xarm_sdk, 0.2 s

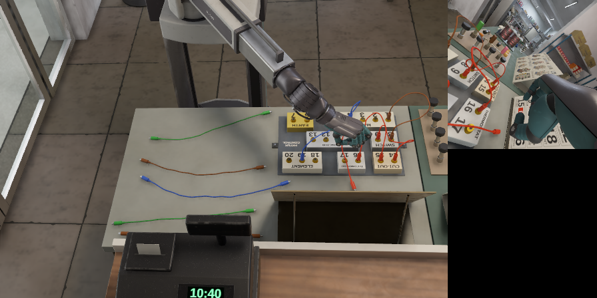R 587 562 149, 18 22 -96, 13 96 24, 12, tips 17 26 104, 17 70 105, 6 36 86, -8 32 78, -19 33 71. Base. Camera 1724 432 1484, -63 -15 -76, -13 99 -9
arm.set_servo_cartesian([587.4, 562.1, 148.9, 165.8, 8.5, 170.0])
arm.set_gripper_position(111)
arm.move_thumb(17.1, 25.6, 103.6)
arm.move_index(17.4, 69.8, 105.4)
arm.move_middle(5.9, 35.7, 86.2)
arm.move_ring(-8.4, 31.6, 78.3)
arm.move_little(-18.5, 32.5, 70.6)
base.move(0.0, 0.0, 0.0)

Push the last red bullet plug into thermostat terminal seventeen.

arm.set_servo_cartesian([608.5, 565.2, 139.7, 168.0, 15.3, 176.0])
arm.set_gripper_position(110)
arm.move_thumb(17.0, 25.5, 103.6)
arm.move_index(17.4, 69.6, 105.3)
arm.move_middle(5.8, 35.7, 86.6)
arm.move_ring(-8.6, 31.1, 78.8)
arm.move_little(-18.0, 32.7, 70.6)
base.move(0.1, -0.1, 0.0)
